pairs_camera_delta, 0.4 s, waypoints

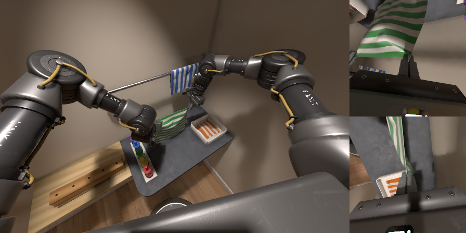R 95 -55 729, -22 62 75, -51 -73 45, 2. L -113 28 657, 4 -17 98, -100 -5 3, 2. Base. Head -11 49. Camera 773, 0 -66 -75

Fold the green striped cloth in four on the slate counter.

R: position x=+17 y=+41 z=+8 rotation rx=+0.0 ry=-0.1 rz=+0.0 grip=-2 | L: position x=+16 y=+42 z=+7 rotation rx=-1.1 ry=+2.3 rz=+2.7 grip=-1 | base forward=+0 left=+0 turn_left=+0.0
